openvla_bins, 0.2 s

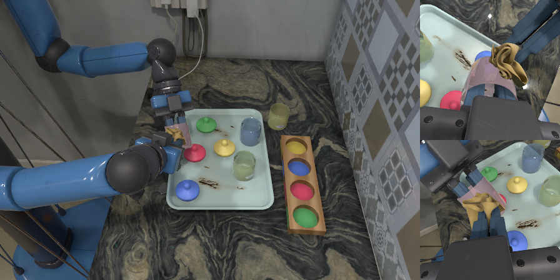R -83 11 777, 26 -20 94, 93 30 -20, 7. L -77 5 823, 20 98 9, -94 21 -27, 18. Base. Camera 752, -1 -66 -75

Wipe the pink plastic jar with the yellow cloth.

128 125 128 128 128 128 21 128 128 128 128 128 128 81 128 128 128
